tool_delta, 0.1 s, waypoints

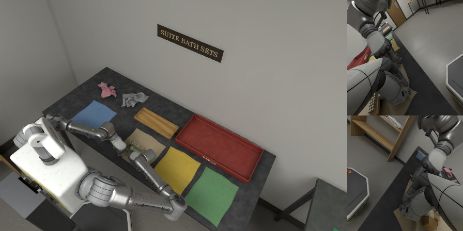R -182 1419 729, -1 100 0, -83 0 55, 0, tips 17 39 132, 17 62 133, 7 48 70, -11 45 62. L -285 1418 806, 1 100 0, -83 1 56, 0, tips 17 -40 132, 18 -63 133, 7 -47 70, -11 -44 62. Base. Camera 1433, 4 77 64, 100 -6 0

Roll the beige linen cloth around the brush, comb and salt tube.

R500500501500500500505t499497501i499505502m500499504r500500502 L500499503500500500504t498503501i499498501m500499502r500499502 B500499500
